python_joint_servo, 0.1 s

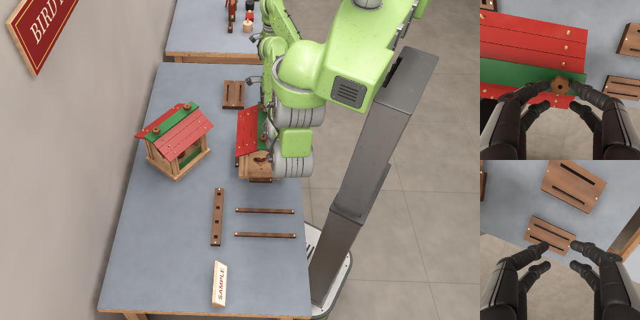R joints 30 6 39 69 118 150 122, 476 -426 200, 0 0 -100, 84 -55 0, 32, tips 18 -24 146, 18 24 146, -18 24 147, -18 -24 146. L joints -55 -12 66 60 63 -151 -115, 318 -145 229, -1 0 -100, 60 -80 -1, 32, tips 19 24 146, 18 -24 146, -18 -24 147, -18 24 146. Torso joints 840. Base. Camera -149 843 1254, 32 -54 -78, -85 -52 1
right.servo_j([0.522, 0.103, 0.675, 1.203, 2.061, 2.615, 2.124])
right.gripper.move(0.032)
right.move_thumb(0.018, -0.024, 0.146)
right.move_index(0.018, 0.024, 0.146)
right.move_middle(-0.018, 0.024, 0.147)
right.move_ring(-0.018, -0.024, 0.146)
left.servo_j([-0.963, -0.206, 1.151, 1.039, 1.099, -2.638, -2.005])
left.gripper.move(0.032)
left.move_thumb(0.019, 0.024, 0.146)
left.move_index(0.018, -0.024, 0.146)
left.move_middle(-0.018, -0.024, 0.147)
left.move_ring(-0.018, 0.024, 0.146)
torso.move(0.840)
base.move(0.000, 0.000, 0.000)

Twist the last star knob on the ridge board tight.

right.move_thumb(0.018, -0.024, 0.147)
right.move_middle(-0.018, 0.024, 0.146)
right.move_ring(-0.018, -0.023, 0.146)
left.servo_j([-0.964, -0.207, 1.166, 1.028, 1.107, -2.647, -1.995])
left.move_thumb(0.019, 0.025, 0.146)
left.move_middle(-0.018, -0.023, 0.146)
left.move_ring(-0.018, 0.024, 0.147)
